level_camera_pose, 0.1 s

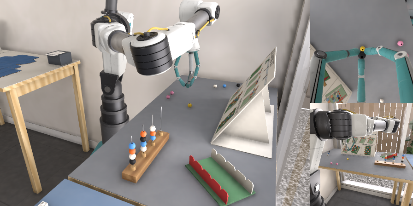R 136 366 965, 1 100 1, -10 -1 100, 13, tips 0 -10 199, 11 7 199, -13 7 199. Base. Camera 1283, 0 43 91, 100 0 0
R534592491501600501490499600013t500500500i500500500m500500500 B500500500

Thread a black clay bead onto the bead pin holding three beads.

R527587475500600501490500600000t500509497i488492495m515491494
